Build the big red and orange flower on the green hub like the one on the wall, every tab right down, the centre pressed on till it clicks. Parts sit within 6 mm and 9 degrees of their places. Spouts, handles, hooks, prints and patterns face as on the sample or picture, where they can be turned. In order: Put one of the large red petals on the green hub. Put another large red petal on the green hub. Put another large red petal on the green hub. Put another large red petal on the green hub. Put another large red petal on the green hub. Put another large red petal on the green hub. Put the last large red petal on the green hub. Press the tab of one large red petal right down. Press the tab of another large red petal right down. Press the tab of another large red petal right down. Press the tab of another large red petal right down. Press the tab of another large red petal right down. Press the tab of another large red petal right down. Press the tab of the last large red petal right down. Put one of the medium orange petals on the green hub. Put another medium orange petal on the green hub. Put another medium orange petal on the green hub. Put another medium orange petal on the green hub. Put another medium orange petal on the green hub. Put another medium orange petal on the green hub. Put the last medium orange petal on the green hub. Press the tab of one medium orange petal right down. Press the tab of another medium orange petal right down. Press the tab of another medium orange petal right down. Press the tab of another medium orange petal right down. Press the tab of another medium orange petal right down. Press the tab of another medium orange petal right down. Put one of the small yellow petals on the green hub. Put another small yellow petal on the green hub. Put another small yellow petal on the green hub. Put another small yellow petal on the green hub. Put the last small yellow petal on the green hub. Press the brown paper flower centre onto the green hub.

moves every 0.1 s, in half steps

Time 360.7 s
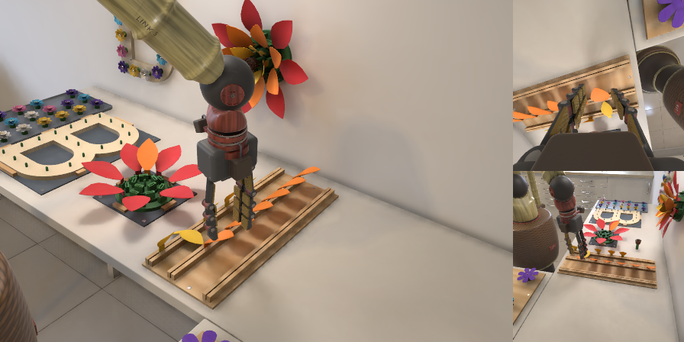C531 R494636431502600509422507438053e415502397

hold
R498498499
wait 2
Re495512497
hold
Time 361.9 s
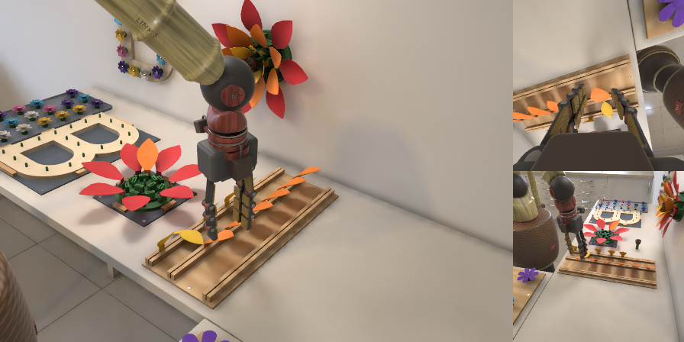C531 R494637431502600509422507438053e414503397

hold
hold
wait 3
R495508502
R494522504498502499500
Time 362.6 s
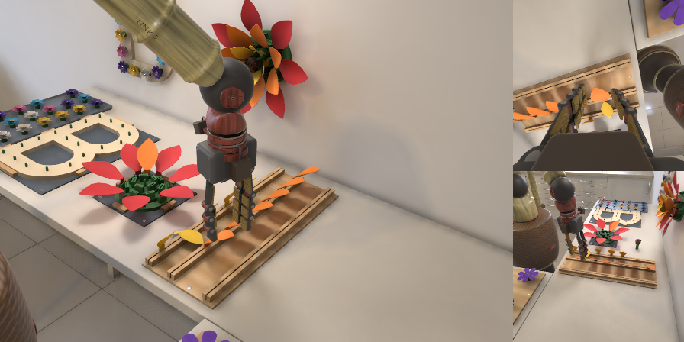C531 R493638432502600509421507438053e415503398

R494530504
R493528506
R491524505
R494516504500500500500
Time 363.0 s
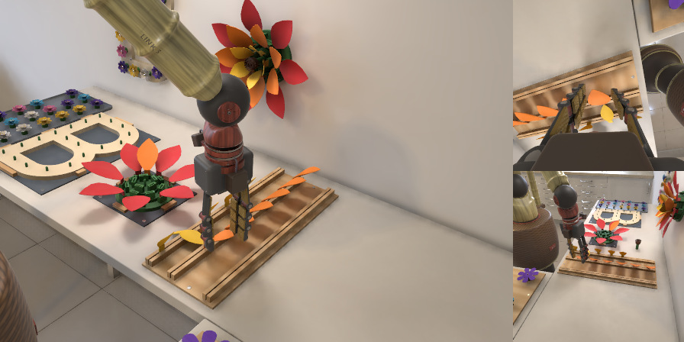C531 R492645433502600508421506439053e417506399

R495508502
hold
hold
R498498499
hold
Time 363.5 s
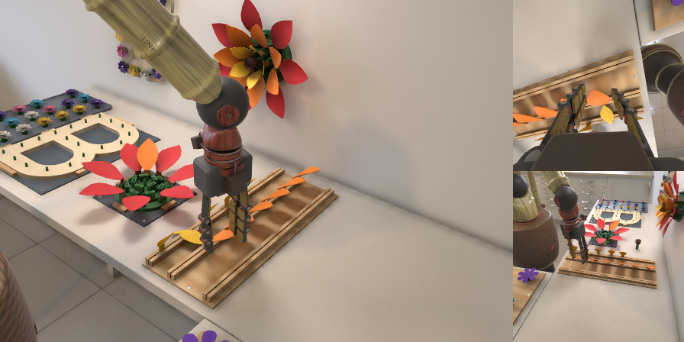C531 R492646433502600508421506439053e418506400

hold
hold
R498496499500500500481
hold
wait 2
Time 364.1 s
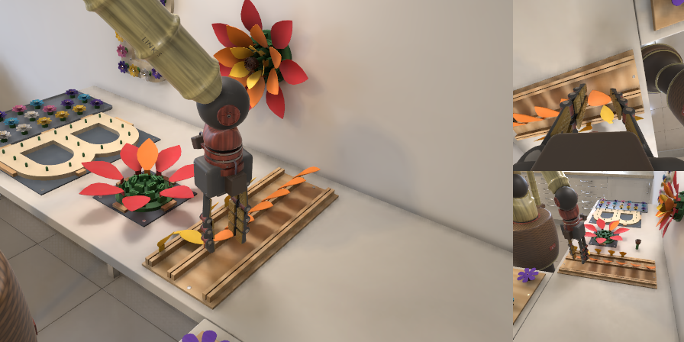C531 R492646433502600508421506439048e418507400

hold
hold
hold
hold
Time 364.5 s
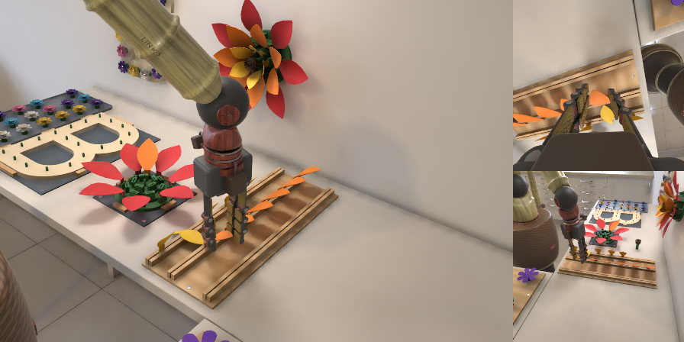C531 R492646433502600508421506439040e418506400

hold
hold
hold
hold
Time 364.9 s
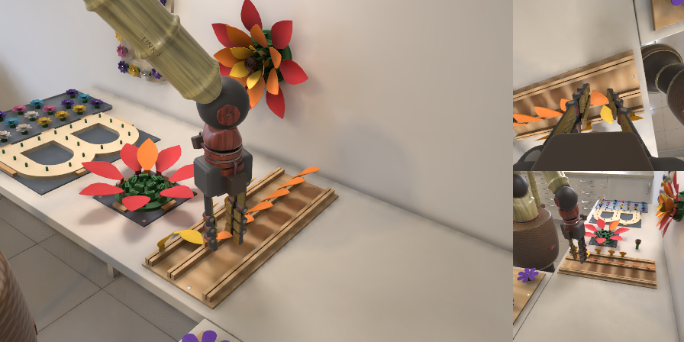C531 R492646433501600508421506439035e418507400

R496478503
R493460510498494499500
R482448533499480497500
R470446559501466498500
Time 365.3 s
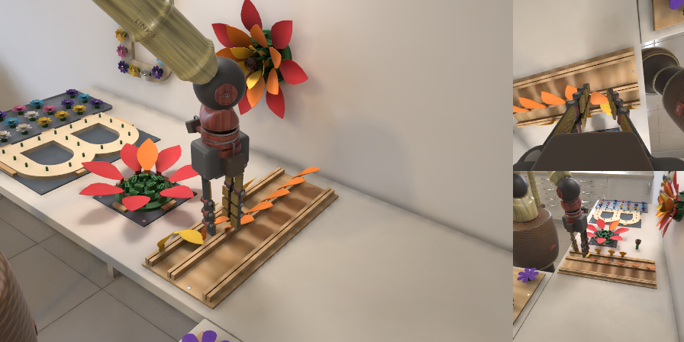C531 R489638438502600508428507431035e414504400

R461450577501458498500
R459458587499452497500
R456468592502448496500
R454478593504448497500
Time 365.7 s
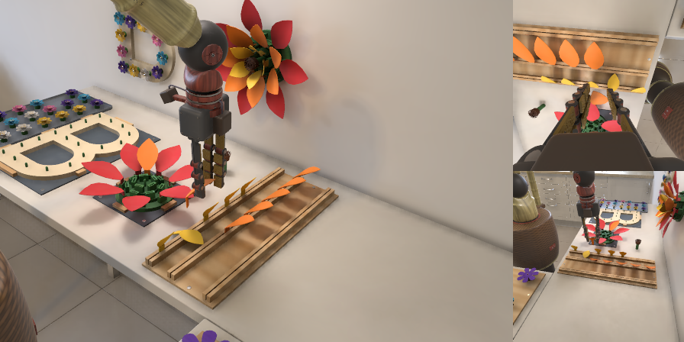C531 R481630458501600508457508410035e408501404

R454486593504448497500
R455492594503446499500
R455498596503446499500
R455502596504446497500
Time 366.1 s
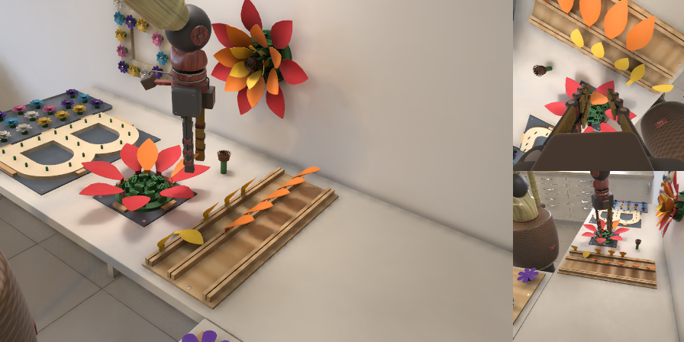C531 R471629479499600509496509400035e406502412

R455504591505448498500
R457506586504450500500
R465506574504456500500
R471508561504464500500
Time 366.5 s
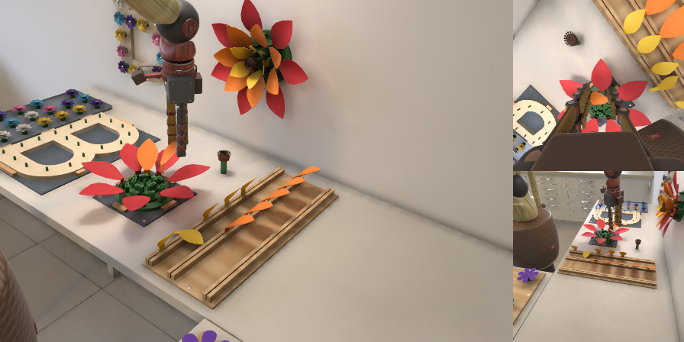C531 R462631497497599510531511406035e407505421

R481514540504476500500
R491518520503488499500
R496512505
R498502499502498501500
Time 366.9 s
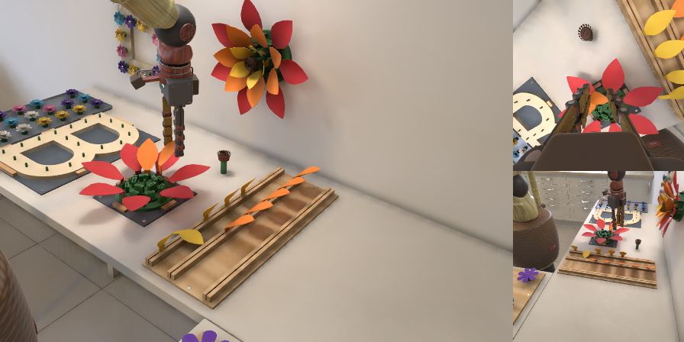C531 R460634501496599511539512409035e407507425

Re501514498
hold
hold
hold
hold
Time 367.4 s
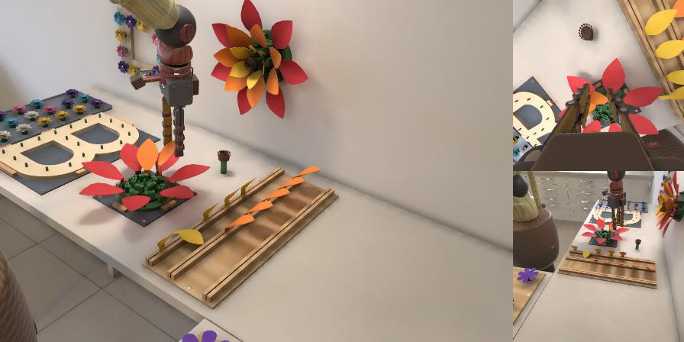C531 R460635501496599511540512409035e407508425

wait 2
R502496496
hold
R500496496
hold
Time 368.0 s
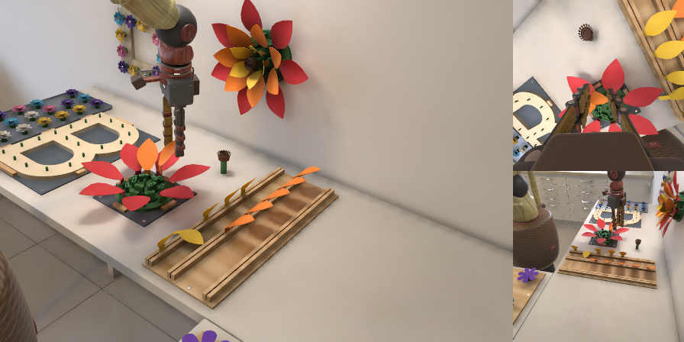C531 R460634501496599511540512409035e407508425

hold
hold
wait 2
R501502498498500504500
R501508498495500506500
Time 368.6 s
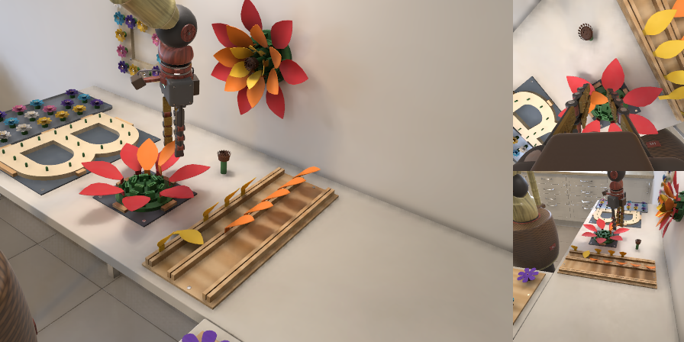C531 R460635501495599511539512409035e408508425

R501508498
R501504498499500502500
R499502497
R499502497
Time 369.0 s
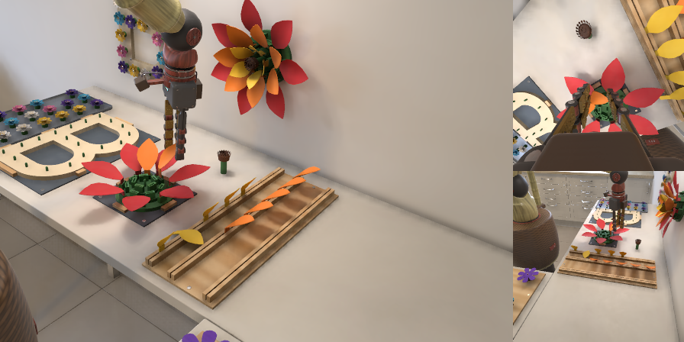C531 R461637501493599509539511409035e410510427

R499502497
R501504498
R501504498
R502504496
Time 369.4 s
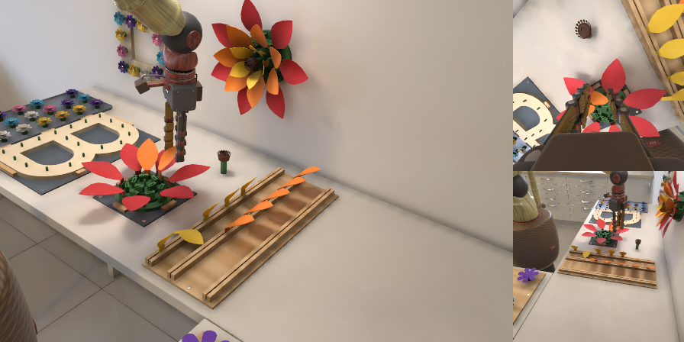C531 R461638501493599509539511409035e410510428

R500506496
R499506497
R497504496
hold
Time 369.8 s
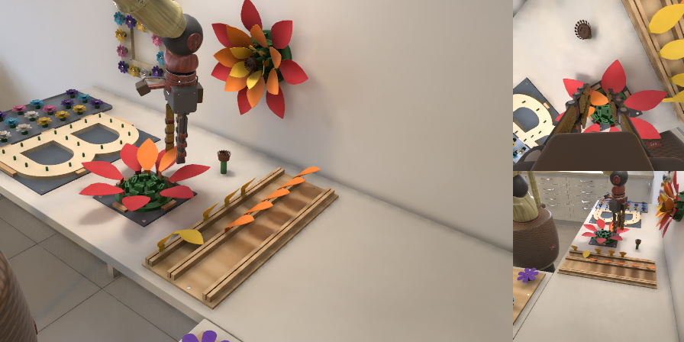C531 R461639502493599509539511409035e410511428

hold
hold
hold
R495500496502498496500
